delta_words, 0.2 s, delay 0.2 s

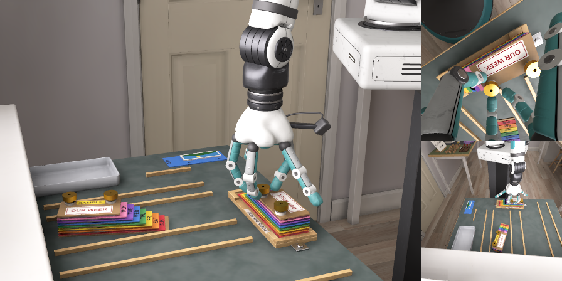R 92 436 963, 0 100 1, -89 1 -45, 35, tips 0 -26 147, 111 -36 131, 15 21 146, -15 20 146, -111 -36 131. Base. Camera 1264, 0 34 94, 100 0 0

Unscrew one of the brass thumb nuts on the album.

R right 1 cw 48 open 1t500500500i502499498m500500500r500500500l498499498 B500500500
